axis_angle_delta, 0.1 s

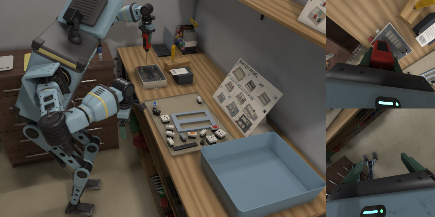R 401 -334 194, 0 0 -100, 0 -100 0, 110. L 422 532 248, 0 1 -100, 78 -63 -1, 42. Base. Camera 581 -1320 1027, -1 81 -59, 100 4 4

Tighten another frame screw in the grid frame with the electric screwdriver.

right position: 0.0 0.0 -0.1
left position: -2.7 -1.0 0.0; rotation: -0.22 0.31 -0.92 0.4; gripper: 3.2
base: 0.0 0.0 0.0
